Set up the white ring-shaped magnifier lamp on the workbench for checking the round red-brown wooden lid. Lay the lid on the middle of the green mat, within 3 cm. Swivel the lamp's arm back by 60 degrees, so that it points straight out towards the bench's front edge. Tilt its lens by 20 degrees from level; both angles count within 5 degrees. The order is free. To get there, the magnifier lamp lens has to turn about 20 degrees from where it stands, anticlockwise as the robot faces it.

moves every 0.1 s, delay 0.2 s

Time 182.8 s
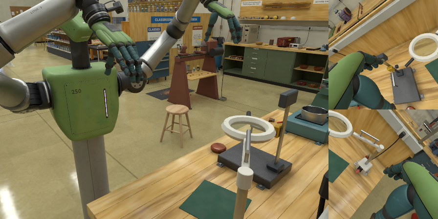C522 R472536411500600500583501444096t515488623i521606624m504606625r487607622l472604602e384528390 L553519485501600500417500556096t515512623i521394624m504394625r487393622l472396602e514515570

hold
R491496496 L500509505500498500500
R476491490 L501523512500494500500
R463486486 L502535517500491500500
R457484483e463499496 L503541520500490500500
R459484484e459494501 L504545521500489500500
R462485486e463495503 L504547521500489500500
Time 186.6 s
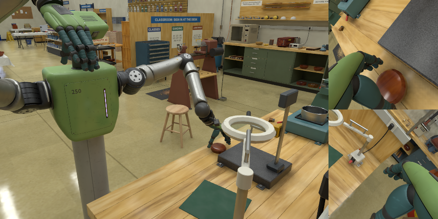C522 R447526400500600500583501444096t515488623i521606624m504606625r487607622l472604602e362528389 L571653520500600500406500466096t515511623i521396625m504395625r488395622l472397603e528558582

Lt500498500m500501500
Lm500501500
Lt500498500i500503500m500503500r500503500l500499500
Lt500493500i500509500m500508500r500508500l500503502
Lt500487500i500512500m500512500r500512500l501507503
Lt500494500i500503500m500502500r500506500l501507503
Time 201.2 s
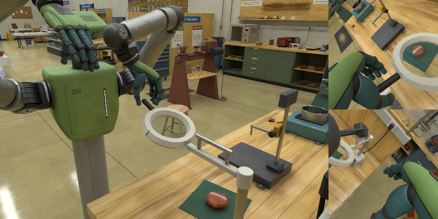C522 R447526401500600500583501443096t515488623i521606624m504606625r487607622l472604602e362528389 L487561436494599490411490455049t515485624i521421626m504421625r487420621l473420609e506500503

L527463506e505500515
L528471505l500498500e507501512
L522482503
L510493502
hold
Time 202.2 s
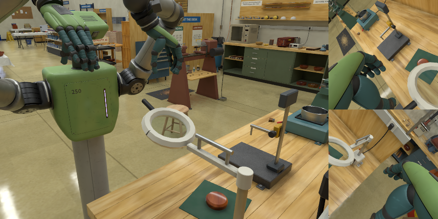C522 R447526400500600500582501443096t515488623i521606624m504606625r487607622l472604602e362528389 L501538439494599490411490455060t515491624i521416626m504416625r487415621l473413609e508498513

hold
hold
hold
hold
hold
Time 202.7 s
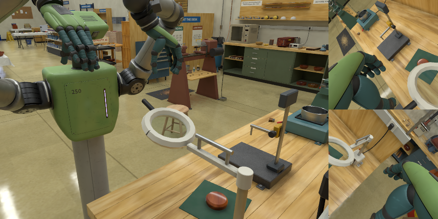C522 R447526400500600500583501443096t515488623i521606624m504606625r487607622l472604602e362528389 L501538439494599490411490455060t515491624i521416626m504416625r487415621l473413609e508498513

done
